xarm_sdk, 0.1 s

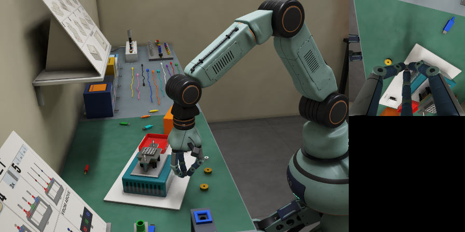R 459 169 909, 1 0 -100, 94 -33 1, 9, tips 0 -12 146, 11 6 146, -11 6 146. Base. Camera 558 987 1469, -8 -90 -42, -99 11 -4
arm.set_servo_cartesian([459.2, 168.8, 909.3, 179.6, 0.0, 70.7])
arm.set_gripper_position(51)
arm.move_thumb(0.0, -12.0, 145.9)
arm.move_index(10.7, 6.1, 146.1)
arm.move_middle(-10.9, 6.0, 145.8)
base.move(0.0, 0.0, 0.0)

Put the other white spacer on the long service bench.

arm.set_servo_cartesian([420.7, 191.0, 883.3, 179.9, -0.1, 70.7])
arm.set_gripper_position(0)
arm.move_thumb(0.0, -4.6, 142.2)
arm.move_index(0.9, 0.6, 140.8)
arm.move_middle(-1.6, 1.0, 140.8)
base.move(0.1, 0.0, 0.0)
